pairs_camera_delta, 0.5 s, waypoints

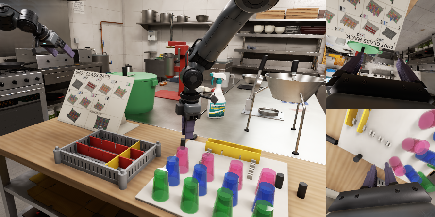R 89 92 818, -3 95 31, 25 30 -92, 24. L -477 -262 1066, 28 40 87, -92 -14 36, 94. Base. Camera 1307, 3 -95 -31

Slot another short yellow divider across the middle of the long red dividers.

R: position x=+161 y=-1 z=+16 rotation rx=-0.7 ry=+32.2 rz=+10.3 | L: position x=+0 y=+0 z=+0 | base forward=+0 left=+0 turn_left=+0.0
